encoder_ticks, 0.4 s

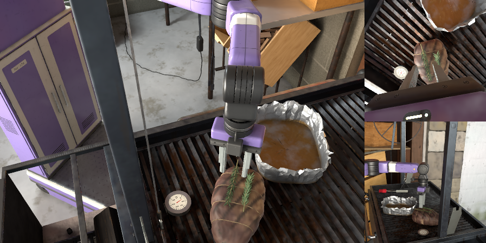R joints 2 89 88 69 -89 -91 9, 834 -361 143, 0 0 -100, 99 17 0, 42. Torso joints 459. Camera 981 -871 827, -35 62 -70, 89 45 -4
2072,3062,3053,2838,1039,1010,2149,42,459

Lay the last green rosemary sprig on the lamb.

2009,3127,3009,2970,980,955,2074,110,459
